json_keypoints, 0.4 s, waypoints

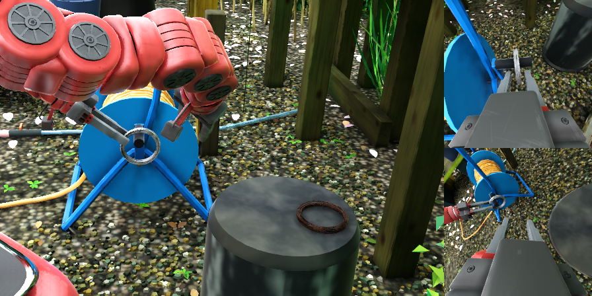R 471 -242 459, 51 49 -71, 14 -86 -49, 38. L 557 26 323, 54 -57 -62, -73 -69 0, 28. Camera -226 -768 857, 75 49 -45, 57 -82 6
{"right": {"points": [409.1, -299.8, 543.5, 466.6, -216.6, 472.8, 475.0, -266.6, 444.6]}, "left": {"points": [492.4, 94.8, 396.8, 539.9, 10.0, 322.6, 574.7, 42.9, 322.7]}}

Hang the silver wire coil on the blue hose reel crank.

{"right": {"points": [408.9, -299.8, 543.4, 466.6, -216.7, 472.7, 474.9, -266.6, 444.5]}, "left": {"points": [489.6, 97.6, 400.7, 532.9, 8.8, 326.4, 576.2, 49.7, 326.5]}}
